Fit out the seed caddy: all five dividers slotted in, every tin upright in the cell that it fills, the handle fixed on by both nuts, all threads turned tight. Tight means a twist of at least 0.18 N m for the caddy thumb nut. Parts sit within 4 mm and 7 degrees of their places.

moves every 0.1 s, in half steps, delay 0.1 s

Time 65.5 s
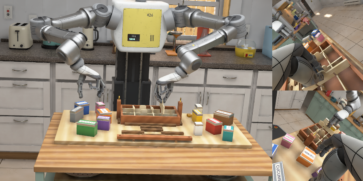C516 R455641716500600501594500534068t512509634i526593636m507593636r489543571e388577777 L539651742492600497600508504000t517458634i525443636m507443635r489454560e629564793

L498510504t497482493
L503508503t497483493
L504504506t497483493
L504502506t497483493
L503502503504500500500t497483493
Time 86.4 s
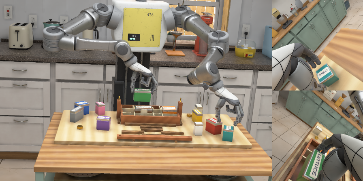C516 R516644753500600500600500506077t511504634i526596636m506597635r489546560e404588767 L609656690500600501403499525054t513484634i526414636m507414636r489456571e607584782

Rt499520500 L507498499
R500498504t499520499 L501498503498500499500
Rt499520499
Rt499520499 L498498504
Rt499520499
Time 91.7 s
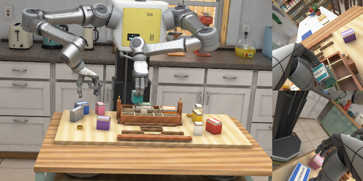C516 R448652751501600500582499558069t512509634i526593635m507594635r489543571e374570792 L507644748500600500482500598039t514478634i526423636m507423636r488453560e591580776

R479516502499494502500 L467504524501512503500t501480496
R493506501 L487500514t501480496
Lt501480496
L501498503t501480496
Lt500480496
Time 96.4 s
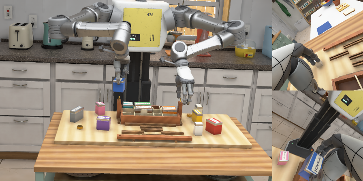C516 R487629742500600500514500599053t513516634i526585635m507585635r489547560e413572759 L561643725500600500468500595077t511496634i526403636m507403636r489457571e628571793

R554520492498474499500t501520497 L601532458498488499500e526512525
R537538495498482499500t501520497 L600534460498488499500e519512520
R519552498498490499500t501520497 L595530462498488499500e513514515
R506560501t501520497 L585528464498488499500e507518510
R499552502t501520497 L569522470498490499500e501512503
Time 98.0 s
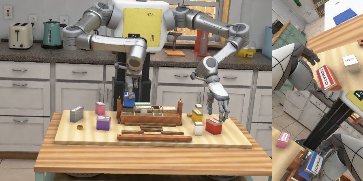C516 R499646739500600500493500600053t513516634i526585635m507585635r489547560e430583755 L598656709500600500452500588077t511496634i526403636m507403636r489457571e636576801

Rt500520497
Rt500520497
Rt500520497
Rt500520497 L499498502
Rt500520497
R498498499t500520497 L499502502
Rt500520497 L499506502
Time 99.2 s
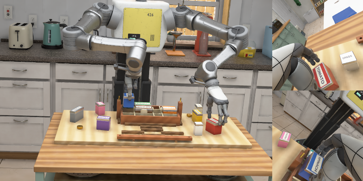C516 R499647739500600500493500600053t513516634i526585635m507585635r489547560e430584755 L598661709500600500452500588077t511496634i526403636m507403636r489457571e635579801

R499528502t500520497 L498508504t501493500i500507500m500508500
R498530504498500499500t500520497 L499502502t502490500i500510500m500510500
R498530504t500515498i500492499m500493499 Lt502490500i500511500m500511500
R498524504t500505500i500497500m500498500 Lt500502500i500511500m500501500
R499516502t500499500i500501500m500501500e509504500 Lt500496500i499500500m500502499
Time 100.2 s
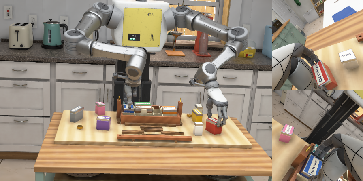C516 R499657739500600500493500600057t513514634i526587636m507587635r489547560e431588756 L598662709500600500452500588061t512489634i525411635m506411635r489457568e635581801

R498488504t499496500m500504500r500499506 L496428505500504500500t501480498r500500497e509454500
R499478502 L488412512500512500500t501480498r500499497e514444504
R499470502t501503500i500498500m500498500r500498508 L480404519502520501500t501480498r500499497e517440510
R497462503t501505500i500495500m500495500e504492495 L472404527502530501500t501480498r500499497e522440519
R493456506500498500500t501505500r500498504e495480496 L465410532500536500500t501480498r500499497e521440521
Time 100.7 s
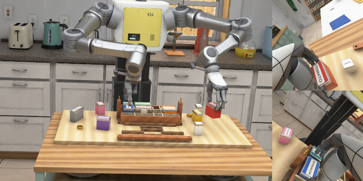C516 R499653739500600500493500600065t512510634i526591636m507591635r489545567e431586756 L596645711500600500460500591061t512489634i526412635m507412635r489456564e639569803

R485454509500496500500t500503500i500499500m500498500e488472497 L464426534500540500500t501480498i499509499
R474454512500492500500t500509499i499496499m500496499r500500498e483472499 L464446536502540501500t501480498r500499499
R464466516502488501500t500499500i500499500m500499500r501500500e475468502 L464468534502540501500t501480498r500498499
R454476518500484500500t500506500i500496500m500496500r500500499e471458502 L463486533500540500500t501480498
R445484523500482500500t499497500i500501500m500501500r500500501e464464506 L464496534500540500500t501480498
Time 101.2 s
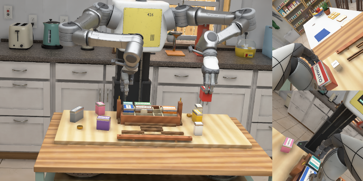C516 R493642741500600500486500599052t513518634i526585635m507585635r490543570e426579755 L586628720501600500497500600061t512489634i526412635m507412635r489454560e644557810

R439490527502480501500i500501500m500501500e459480512 L464498536501540503500t501480498
R434498529502478501500r500500501e461476513 L464498536501540503500t501480498
R434502529502478501500e461468513 L464498536500540500500t501480498
R436510528500480500500 L464500534500540500500t501480498
R439518527500480500500 L464498534502540501500t501480498
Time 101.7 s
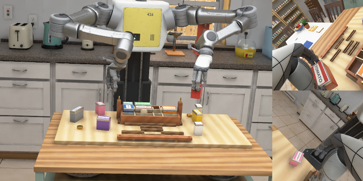C516 R477641748501600500468500595054t513516634i526586635m507586635r489543571e414570759 L577628729500600500533500595061t512489634i526412635m507412635r489453560e647554813

R445528523501482503500 L464496534502540501500t501480498
R456536519501484503500 L464498536500540500500t501480498
R468542516500490500500 L464498534500540500500t501480498
R477544511500492500500 L464498534502538501500t501480498
R488538508 L464498536502538501500t500480498
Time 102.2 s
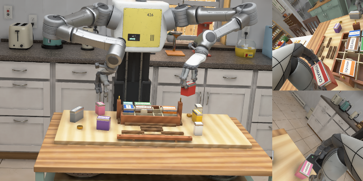C516 R465650753500600500455500590054t513516634i526586635m507586635r489543571e405573763 L568628737500600500564500577061t512489634i526412635m507412635r489453560e647550814

R496530505 L463496533500540500500t500480498
R498520504 L464498534500540500500t500480498e479470479
R499510502 L464498536502540501500t500480498e479470479
L465498537502540501500t500480498e479476479
R501500503 L464498536500540500500t500480498e478486477
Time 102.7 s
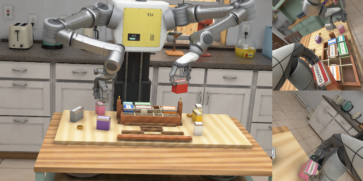C516 R464656753500600500454500589054t513516634i526586635m507586635r489543571e405577764 L558628746500600500587500549061t512489634i526412635m507412635r489453560e643543810

L464502536500540500500t500480498
L464508534500540500500t500480498
L467528533502536501500t500480498
L471546529502532501500t500480498
L478560523500524500500t500480498
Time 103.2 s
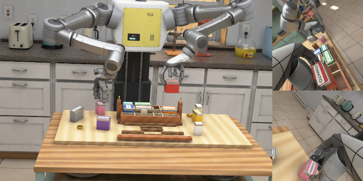C516 R464656753500600500454500589054t513516634i526586635m507586635r489543571e405577764 L549632754500600500599500517061t512489634i526412635m507412635r489453560e639544805

L487564514500516500500t500480498e485542475
L494552508t500480498
L497534505t500480498
L500514504498500499500t500480498
Lt500480498
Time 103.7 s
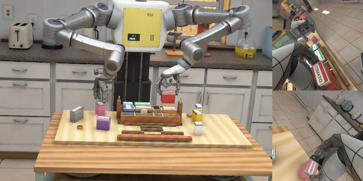C516 R464656753500600500454500589054t513516634i526586635m507586635r489543571e405577764 L547645757500600501600500507061t512489634i526412635m507412635r489453560e636553800

Lt500480498
Lt500480498i500509500
Lt500480498
Lt500480498m499512498
L501498503t500480498i499509499
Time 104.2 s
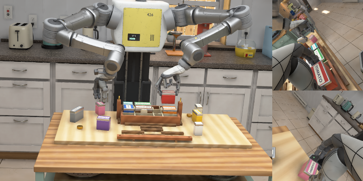C516 R464656753500600500454500589054t513516634i526586635m507586635r489543571e405577764 L547646757500600500600500507061t512489634i526412636m507412635r489453560e636553800

Lt500480498
R501500503 L501498503t500480498
Lt500479498
Lt500479498
Lt500479498
R499500502 Lt500479498
R499502502 Lt500479498
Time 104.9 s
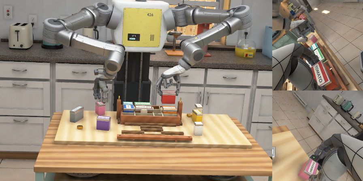C516 R464656753500600500454500589054t513516634i526586635m507586635r489543571e405578764 L547646757500600500600500507061t512489634i526412636m507412636r489453560e636553800

R499510502 L499500502497500501500t500479498m500511498
R499518502 L497502501497498501500t500479498
R499522502 L498508504t500479498
R501522503498498499500 L498514504t500479498m499511498
R501518503t501504500i500497500m500497500 L499520502t500479498
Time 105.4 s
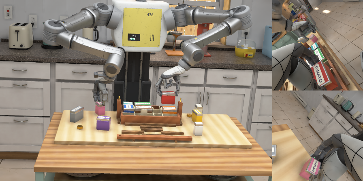C516 R464660753500600500454500589054t513516634i526586635m507586635r489543571e406580764 L547646756500600499600500507061t512489634i526412636m507412636r489453560e636554800

R501512503t501507500i500493500m500493500 L499526502t500479498
R499506502t502510500i500490500m500490500 L501532503t500479498
Rt502511500i500489500m500489500 L500538504t500479498
Rt500499500i500495500m500496500 L500538504t500479498
Rt500506499i499498499m500499499r500500499 L499536502t500479498e492526490
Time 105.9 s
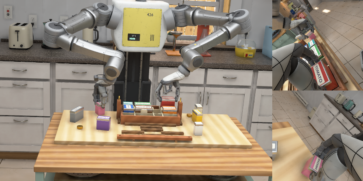C516 R464663753500600500453500588040t514522634i526578636m507578636r489543571e406582764 L547654756500600499600500507061t512489634i526412636m507412636r489453560e635559799

Rt501514497i499496499m499496498r500500497 L499532502t500489499i500504500m500506499e493518492
Rt502521495i499494498m499494497 L499522502t500501500i500501500m500501500
R501496503t501518496i499492498r500500497 L498510504i500499500m500499500
R501492503t501519496i499489498m500490497r500500497 L500502504
R501484503t501518496r500500497 L500494504t500499500i500498500m500499500
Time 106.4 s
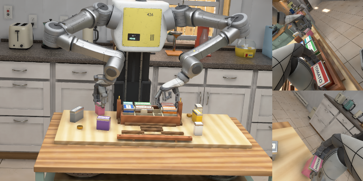C516 R464663753500600500453500589039t514523634i525579635m507579635r489543568e406582764 L547662756499600499600501507064t512492634i526412636m507412636r489453560e634564797

R499474502t501518496r500500497 L500484504t500501500m500498500
R501462503t501518496i499490498r500501497 L501464503t499504500i500495500m500494500r500500501
R505452503t501519496r500501497e503470493 L502440501500502500500t499505500i500494500m500493500r500502505
R514444504500502500500t501519496r500501497 L507424499500508500500t500502500i500496500m500496500r500503507
R524440505502506501500t501519496 L514420498500516500500t500502500i500496500m500497500r500503507
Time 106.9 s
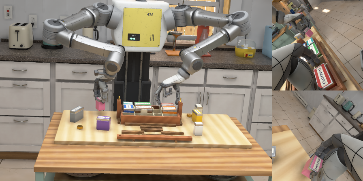C516 R465656753500600499453501588039t514523634i526578635m507578635r489544563e405577764 L547655756500600499600501507072t511495634i526407636m507406636r489453561e635559799

R538438504502508501500t501519496r500501498 L522432490500526500500t500499500r500501505
R552438502500508500500t501519496 L528454487500534500500r500501504
R560444504500510500500t501519496r500502499 L533474486502538501500t500499500
R568450505500512500500t501519496 L535488485503540499500r500500502e487518485
R572460507500512500500t501519496 L535496485503540499500
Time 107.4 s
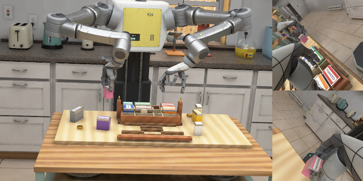C516 R475640753500600499459501591039t514523634i526578635m507578635r489546560e411570760 L553640753499600499599501483076t511495634i526403636m507403636r489457570e637557801

R573470505501512498500t501519496e555490477 L534500485501540498500
R573480505501514498500t501519496e558496479 L534500485501540498500
R570488506500514500500t501519496e555502481 L534498485501540498500
R572496507500512500500t501519496e559510483 L534498485501540498500
R572502507500512500500t501519496e562514485 L535500485501540498500
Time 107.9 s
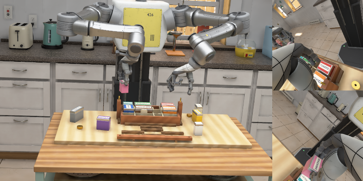C516 R494634754500600500471500596039t514523634i526578635m507578635r489547560e425568754 L562640749499600500586501449076t511495634i526403636m507403636r489456571e633560797

R572508507501512498500t501519496e559514487 L534500485501540498500
R570514506499512497500t501519496 L533500486501540498500
R568520505498512499500t501519496 L533500486499540497500
R570524506498514499500t501519496 L534502485499540497500
R568528505501512498500t500519496 L534516485501540498500
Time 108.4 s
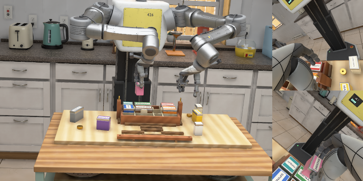C516 R511636755500600500480500598039t514523634i526578635m507578635r489547560e440571751 L570640745499600500565501424076t511495634i526403636m507403636r489456571e628563792

R566528504499512497500t500519496 L534534485501540498500e462526473
R557526504498510499500t500519496 L533552486499538497500e463530476
R548522507498508499500t500519496m500491498 L530564487499536497500
R535516505499506497500t500519496 L522560490499530497500
R521510503499504497500t500519496 L516544494499520497500
